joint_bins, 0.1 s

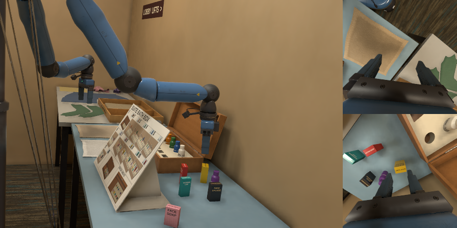R joints 27 28 64 -1 -89 20, 552 -462 957, 4 -4 -100, 73 68 0, 41. L joints 28 18 85 0 -102 -28, 490 430 981, 0 0 -100, 0 100 0, 94. Torso joints 845. Base. Camera -420 -1286 1344, 67 72 -20, 74 -66 11

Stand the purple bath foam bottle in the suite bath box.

135 131 122 129 132 121 111 128 128 128 128 128 128 255 128 128 128 128
